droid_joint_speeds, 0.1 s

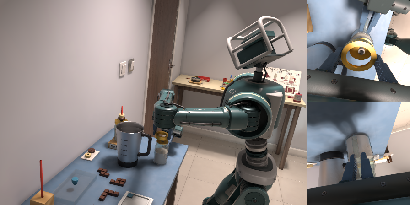R joints 28 31 -48 109 69 -60 -36, 402 9 73, 10 76 -64, -99 12 0, 11. L joints 87 27 -92 105 86 -88 162, 415 61 156, 1 0 -100, -99 11 -1, 70. Torso joints 438. Base. Camera 108 1249 745, 28 -90 -33, -94 -33 10

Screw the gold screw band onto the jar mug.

[0.00, 0.00, 0.00, 0.00, 0.00, 0.00, 0.00, 1.00, -0.01, 0.00, -0.01, 0.00, -0.01, 0.01, 0.00, 0.45, 0.000, 0.000, 0.000, 0.00]
